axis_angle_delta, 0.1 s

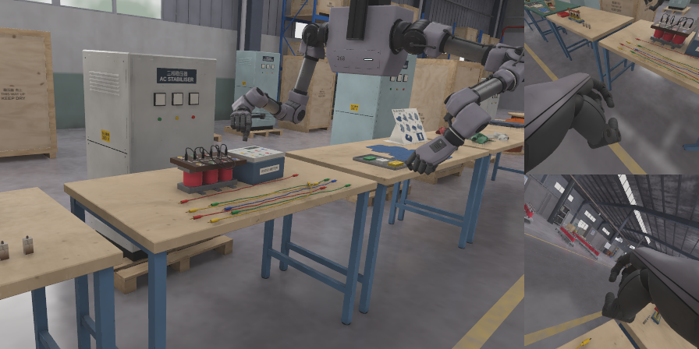R 512 -171 285, 43 43 -80, 61 51 60, 10, tips 16 29 109, 22 64 109, 5 44 74, -11 40 66, -27 37 59. L 302 396 255, -41 -30 -86, -82 55 19, 10, tips 16 -29 108, 22 -63 109, 5 -44 74, -11 -40 66, -27 -38 59. Base. Camera 1624 843 552, -74 -62 -26, -65 76 7

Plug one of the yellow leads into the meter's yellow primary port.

right position: -0.1 0.0 0.0; gripper: 0.9; thumb: 0.0 0.1 0.0; middle: 0.0 0.0 0.0; ring: 0.0 0.0 0.0; little: 0.0 0.0 0.1
left position: -0.1 -0.1 0.0; thumb: 0.0 0.0 0.0; index: 0.0 0.0 0.0; middle: 0.0 0.0 0.1; ring: 0.0 0.0 0.0; little: 0.0 0.0 -0.1
base: -2.1 -4.4 -0.1
